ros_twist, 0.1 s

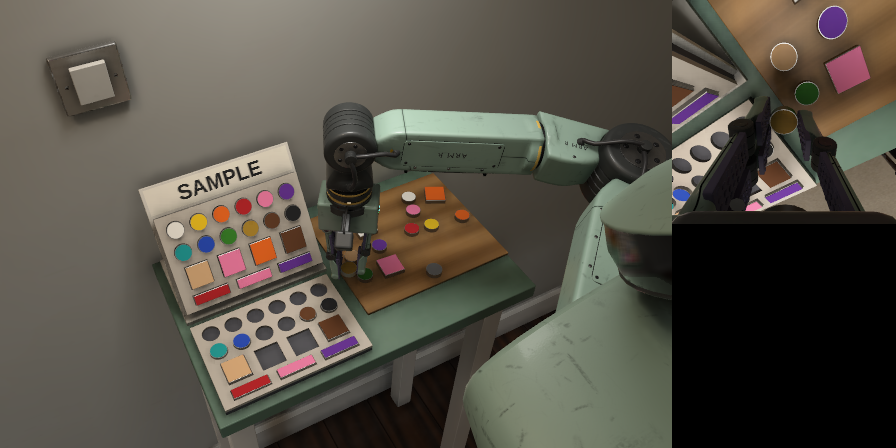R 636 6 60, 1 0 -100, -61 -80 0, 24. Base. Camera 63 354 833, 61 -35 -72, -51 -86 -1

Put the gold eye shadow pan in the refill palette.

twist: {linear: {x: -0.059, y: 0.228, z: 0.002}, angular: {x: -0.05, y: 0.01, z: -0.82}}
gripper: {position: 0.019}
cmd_vel: {linear: {x: 0.000, y: 0.000}, angular: {z: 0.00}}
